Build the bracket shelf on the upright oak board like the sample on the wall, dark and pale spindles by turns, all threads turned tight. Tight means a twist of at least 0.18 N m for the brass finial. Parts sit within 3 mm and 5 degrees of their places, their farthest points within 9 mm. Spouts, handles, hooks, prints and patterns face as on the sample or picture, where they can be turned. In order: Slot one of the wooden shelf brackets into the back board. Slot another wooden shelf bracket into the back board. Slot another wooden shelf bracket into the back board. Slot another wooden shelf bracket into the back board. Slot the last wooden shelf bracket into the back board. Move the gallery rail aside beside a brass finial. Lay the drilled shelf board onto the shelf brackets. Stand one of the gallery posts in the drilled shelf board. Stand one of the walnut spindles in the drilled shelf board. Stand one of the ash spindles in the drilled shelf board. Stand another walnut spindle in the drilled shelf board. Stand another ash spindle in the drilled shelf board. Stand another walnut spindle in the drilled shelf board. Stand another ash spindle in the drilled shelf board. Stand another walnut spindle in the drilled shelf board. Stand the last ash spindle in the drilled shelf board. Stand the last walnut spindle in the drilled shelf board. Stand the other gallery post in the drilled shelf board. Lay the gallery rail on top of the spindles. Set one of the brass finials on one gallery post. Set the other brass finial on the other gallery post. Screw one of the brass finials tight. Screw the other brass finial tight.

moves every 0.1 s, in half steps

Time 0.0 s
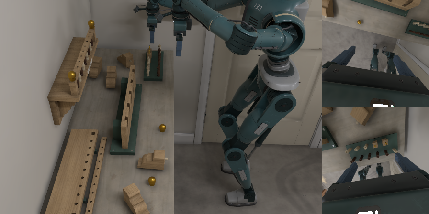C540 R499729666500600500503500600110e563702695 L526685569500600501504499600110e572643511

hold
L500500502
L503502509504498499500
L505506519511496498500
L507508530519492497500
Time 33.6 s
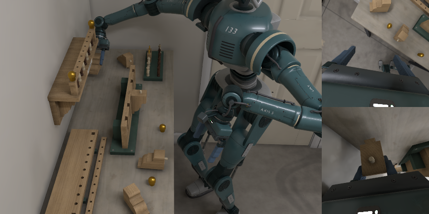C540 R427755642489571430599500485044e501688676 L543718460466593489469500595110e634678450

R548468455
R563474435
R565470424498500500500
R560462421
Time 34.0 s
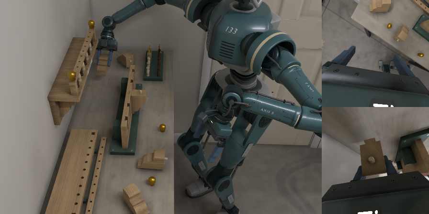C540 R439749629489571430599500484044e509678686 L543718460466593489469500595110e634678450

R552458417
R548454417
R544450418
R540448417
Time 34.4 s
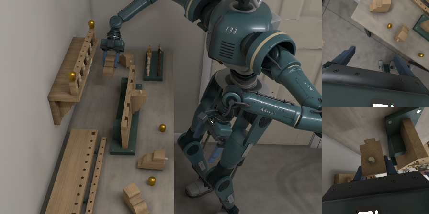C540 R449739611489571430599500485044e513672689 L543718460466593489469500595110e634678450

R536448417
R534446416
R534444418
R532444418
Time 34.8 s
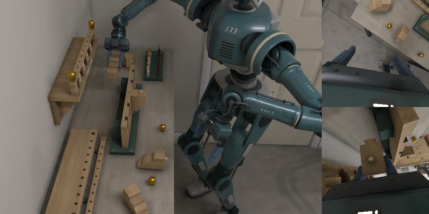C540 R457727593489571430599500485044e511672688 L543718460466593489469500595110e634678450

R529444420
R525448425e469516477
R517460444e473506479
R512472463e482506485
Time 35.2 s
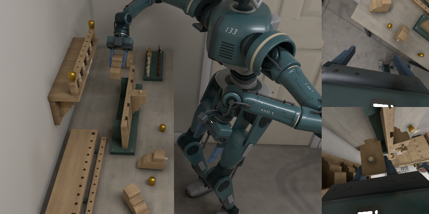C540 R461717579489571430599500485044e506675683 L543718459466593489469500595110e634679450

R507486483
R503496494
hold
hold
hold
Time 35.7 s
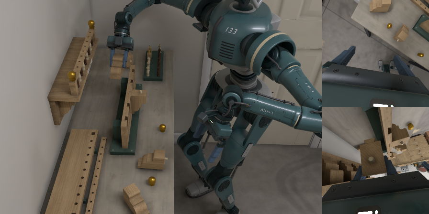C540 R462716578490571430599500485044e504676682 L543718460466593489469500595110e634679450

R500490500e502488502 L500490500e500490500
R500472500e502470502 L500472500e500474500
R500458500e502456502 L500458500e500458500
R502454502e502454502 L500456500e500454500
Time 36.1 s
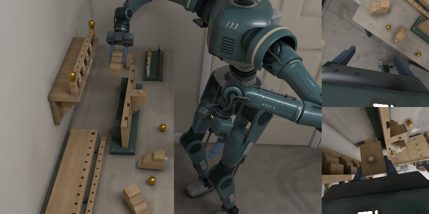C540 R462710578490570430599500485044e504670682 L543711460466593489469500595110e634674450

R502458500e502456502 L500458500e500456500
R500470500e500468500 L500470500e500468500
R500486500 L500486500
hold
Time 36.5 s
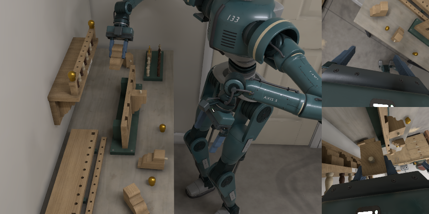C540 R462705578490571430599500485044e504664682 L543706460466593489469500595110e634667450

hold
hold
hold
hold
B499503494
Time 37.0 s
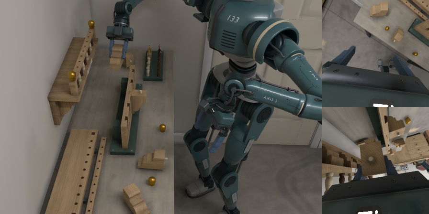C540 R462705578490570430599499485044e505664682 L542706460466593489469500595110e634667450

B498509484
B498515473
B498521463
B498526454
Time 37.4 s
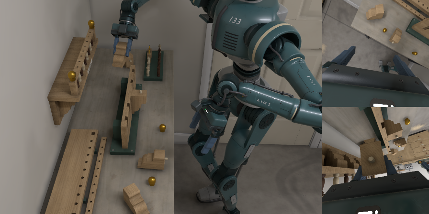C540 R466705583485570431598500478044e516664684 L537706459466593491476500597110e627667443

B497530447
B497533442
B497535438
B498535436
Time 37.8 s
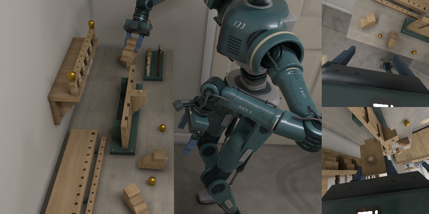C540 R477705594471570435591500459044e542664684 L523706458465593498496500600110e611667427

B498535437
B497533440
B497531444
R500498500 B498527451
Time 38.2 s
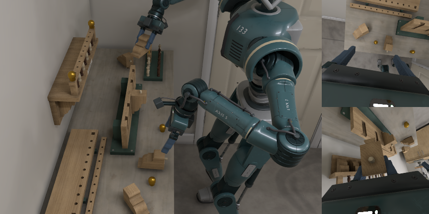C540 R489705602460570441583500444044e569664679 L510706460465593504514500599110e590667413

B498523459
B498517469
B499511479
B499505491
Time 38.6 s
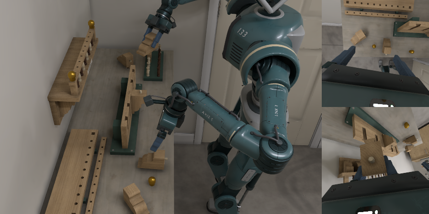C540 R495704605455570445578500437044e584664674 L504706462465593508522500598110e578667408

hold
hold
hold
hold
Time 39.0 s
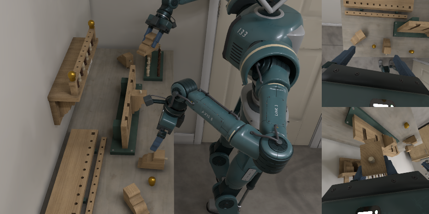C540 R495705605456570445578500437044e584664673 L504706462465593507522500598110e578667408

R501502496505496505500
R501504494511490510500
R502506490516486515500
R500508488521482518500
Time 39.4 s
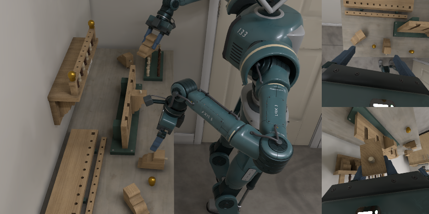C540 R495705603454571447581509442044e583664673 L504706462465593507522500598110e578667408

R500508486525480520500
R500508486525480520500
R502508486523480518500
R500510486523480518500
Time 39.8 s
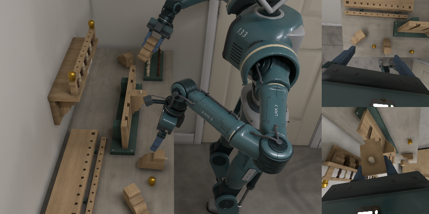C540 R495708600451574454586533461044e581666673 L504706462465593507522500598110e578667408

R500510486525480518500
R502508486525478518500
R502508486526478516500
R500508486526480516500
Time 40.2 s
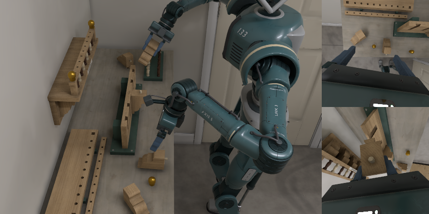C540 R495710597448575460585550483044e578668672 L504706462465593507522500598110e578667408

R500508486526480516500
R500508486528478517500
R500508486528478515500
R500508486526478514500
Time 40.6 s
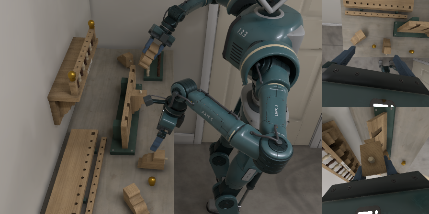C540 R495712594445576466579561508044e575670670 L504706462465593507522500598110e578667408

R502508486526478514500
R502510486528478515500
R500508486528480513500
R500508486528480513500
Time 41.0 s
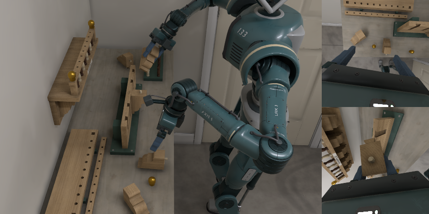C540 R495714591441576473569565533044e571672668 L504706462465593507522500598110e578667408

R500508486528478513500e477504490
R502508486528478513500e478504488
R502508486529478511500e478506488
R502508486529478509500e476508486
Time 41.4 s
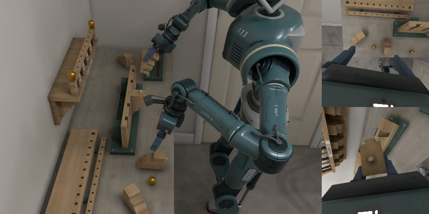C540 R496716588438576479555560557044e566674666 L504706462465593507522500598110e578667408

R500508486529480509500e474508486
R500508486529480511500
R500508486529478511500
R502508486529478509500
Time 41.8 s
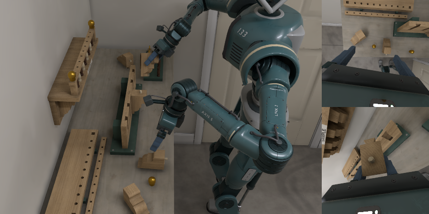C540 R496718585435575486540549577044e561676663 L504706462465593507522500598110e578667408

R502508486529480507500
R500508486529480507500
R500508486531480507500
R502508486531478507500
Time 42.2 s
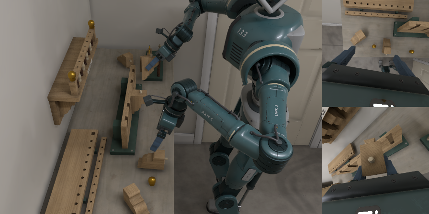C540 R496720582433574492527534590044e555677659 L504706462465593507522500598110e578667408

R500506486531478507500e473498481
R500508486530480505500e471496479
R498510486530482505500
R496514487530482505500
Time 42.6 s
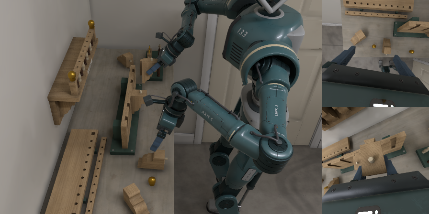C540 R496722579430572499509511599044e549677654 L504706462465593507522500598110e578667408

R489518490524484504500
R485522493516490501500
R482526499508496499500
R482524499502498500500
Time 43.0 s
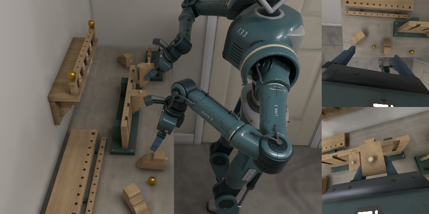C540 R492727578430571502503500600044e546679650 L504706462465593507522500598110e578667408

R488514500
hold
hold
hold
R484498501
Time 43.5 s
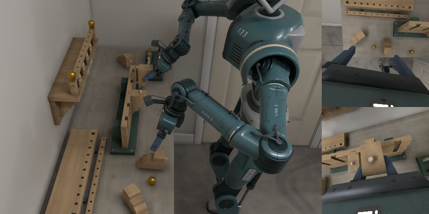C540 R491729578430571501502500600044e546680650 L504706462465593507522500598110e578667408

R469496501
R469500501
R478508500e493496495
R490514500
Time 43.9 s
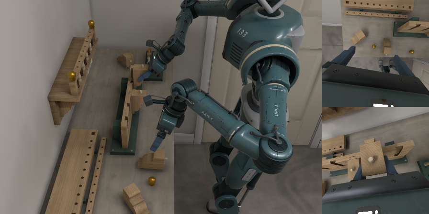C540 R485729578430571501503500600044e545679649 L504706462465593507522500598110e578667408

R496518499
R500524500
R502532500
R502546500
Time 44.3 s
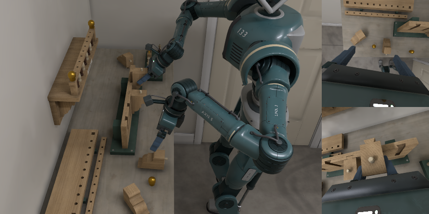C540 R485734578430571501503501600044e545682648 L504706462465593507522500598110e578667408

R500554500
R502554500e502520490
R502544500
R502534500
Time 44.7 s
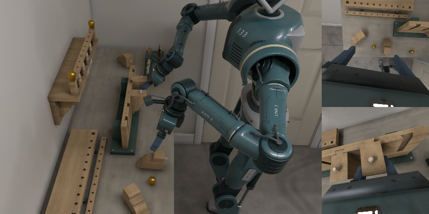C540 R485745578429571502502500600044e546686647 L504706462465593507522500598110e578667408

R502522500500500500500
R502512500
hold
hold
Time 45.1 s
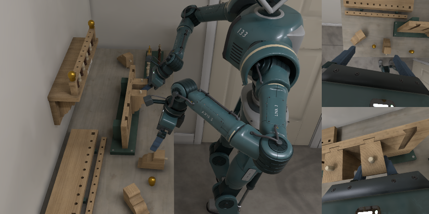C540 R485748578429570502502500600044e546688646 L504706462465593507522500598110e578667408

R502504500500500498512
hold
R500500500500500500500
hold
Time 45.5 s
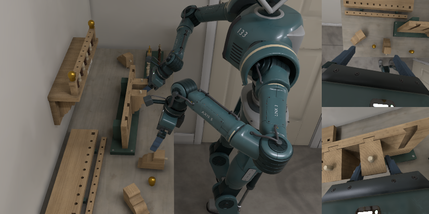C540 R485749578429571502502500600056e546688646 L504706462465593507522500598110e578667408

hold
hold
R516492499 L495510495496506497460
R537482498 L487520490491510492460
R553474499 L480532485488516488460
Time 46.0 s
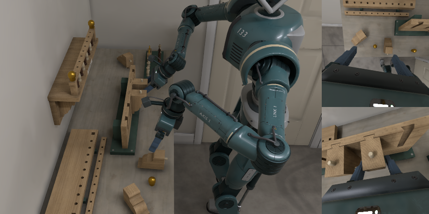C540 R489747578429571502502500600056e547688647 L503708461468594506526503597098e576670408

R561468502e513490518 L475542480484522485462
R554462515501498494500 L473546477483526483500
R540456531502496486500 L473546477483526481500
R514452553502494476500 L471546477483526481500
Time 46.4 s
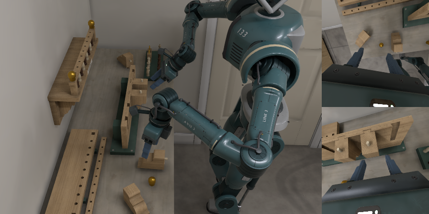C540 R500738581433574501501499600056e551683653 L497718456481598499543509590062e567679413

R495448568503490470500 L471546477485526481500
R486444575501488470500 L471544477485526481500
R484444574501488470500 L473544477487526482500
R484446572501490470500 L473544477487526480500
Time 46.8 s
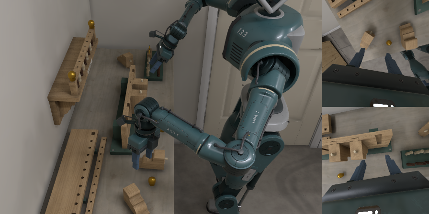C540 R498727597450587498492498600056e560668664 L491728451494599492562510578060e559684419

R487452565501490472500 L471544477487526480500
R492464549500492478500 L471544477489526480500
R495476532500494486500e507480505 L473546477491524478500
R497488516e504488503 L475550478491522478500
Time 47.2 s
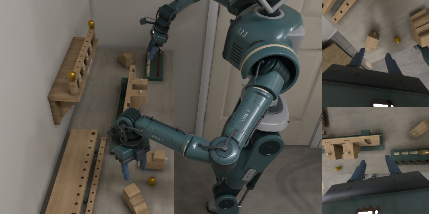C540 R496719607465594495486500599056e564662667 L485737446508598484577504564060e550687426

R499496506500500498500e500494500 L479552480493520483500
L488546486495514491500
L497538493498506498500
L503524496
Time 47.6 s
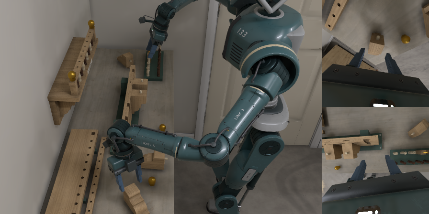C540 R496718608466594495486500599056e564661667 L482747443515597479583499556060e546690431

hold
hold
hold
L500516500
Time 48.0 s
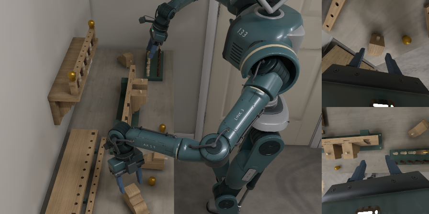C540 R496718608466594495486500599056e564661667 L482749443514597479583500556060e546690431

L501532496
L503542494
L506546491
L508548491
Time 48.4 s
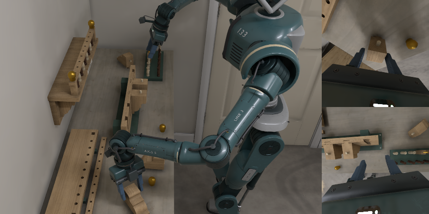C540 R496718608466594495486500599056e564661667 L483758442514597479583500556060e547693432

L508546489
L506538491
L503530494
L503518496
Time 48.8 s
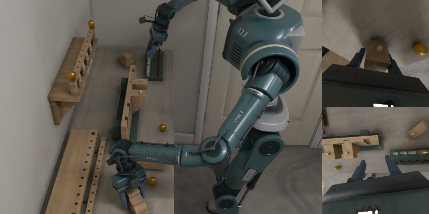C540 R496718608466594495486500599056e564661667 L484766440514597479583500556060e548695433

hold
hold
L500498500500500500460
L500500500500500500460
L500500500500500500460
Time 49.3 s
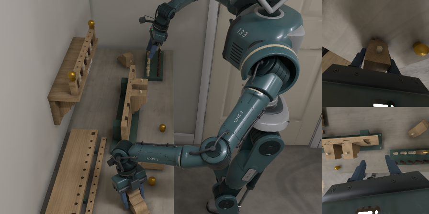C540 R496718608466594495486500599056e564661667 L484766440514597479583500556050e548696433

L500500500500500500460
L500500500500500500490
L500500500500500500490
L500500500500500500490
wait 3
L500480502
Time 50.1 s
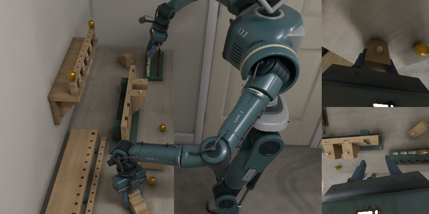C540 R496718608466594495486500599056e564661667 L485766440514597479583499556044e548696433

L499460508501498504500
L498444526502492511500
L501442545503486517500
L501450557502482523500
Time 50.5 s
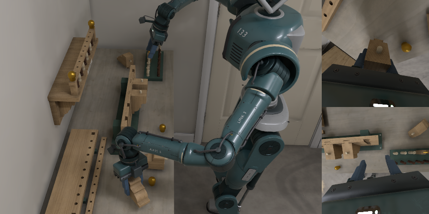C540 R496718608466594495486500599056e564661667 L484756445508598481580505560044e550693430

L500462561504480525500
L500468563506480525500e514500490
L498468562508480526500
L500468563508480526500
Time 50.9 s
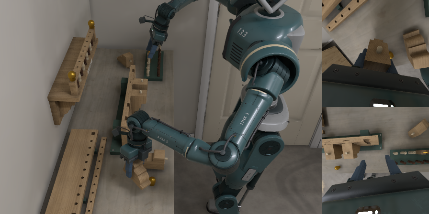C540 R496718608466594495486500599056e564661667 L484747460490598485566518573044e553694428

L500468563510480524500
L498468561510482524500
L499472557509482522500
L499478542508486515500
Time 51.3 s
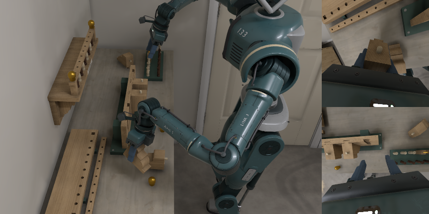C540 R496718608466594495486500599056e564661667 L484741473475596489551523583044e554696429

L499486528506492511500
L500492514
hold
hold
hold
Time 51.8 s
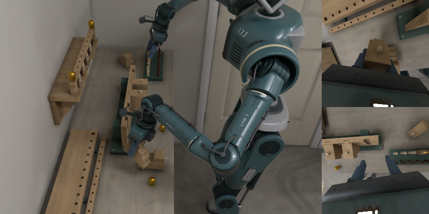C540 R496718608466594495486500599056e564661667 L484739475472595490549523584044e554697430

L500492512503494505500
L499484528506490511500
L500476547509486518500
L500468561513482522500
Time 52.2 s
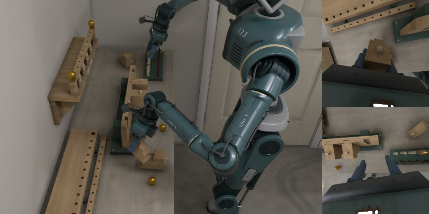C540 R496718608466594495486500599056e564661667 L484737479467594492543523587044e554699431

L501464567514480525500
L501464567516480525500
L501464567518482523500
L499464567518482523500
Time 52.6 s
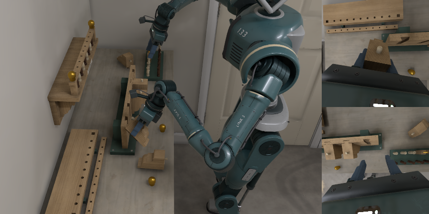C540 R496718608466594495486500599056e564661667 L484729495450586497524517596044e552704438

L499462567518482523500
L499464567520484524500e487520540
L497468564520486524500e490520539
L495476556517486521500e492520539
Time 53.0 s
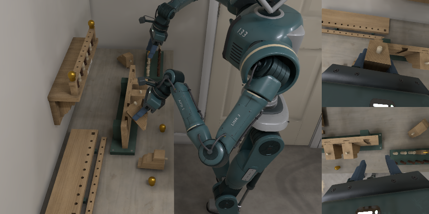C540 R496718608466594495486500599056e564661667 L484722509436577501509506599044e549709446

L489490543514490514500
L483504530509494510500
L481516515505498505500
L483520505
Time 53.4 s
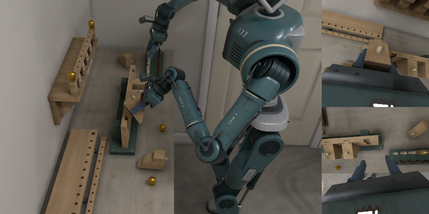C540 R496718608466594495486500599056e564661667 L480722516430571503503499600044e549712452

L490514498500500500500
hold
L500500500
hold
L500498500500500502500
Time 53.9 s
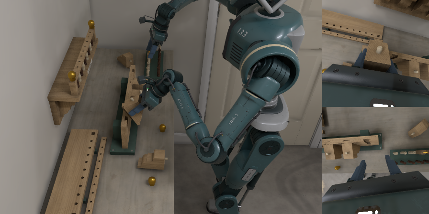C540 R496718608466594495486500599056e564661667 L479724516430571503503499600044e549712452

L498498500500500510500
L496500499501500518500
L494500499502500527500
L494500499501500533500
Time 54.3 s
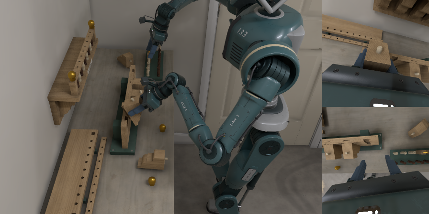C540 R496718608466594495486500599056e564661667 L478724516421562503503499600044e552714450

L496502499500500535500
L498502500500500536500
L498504500502500537500e531510487
L500506500503500533500
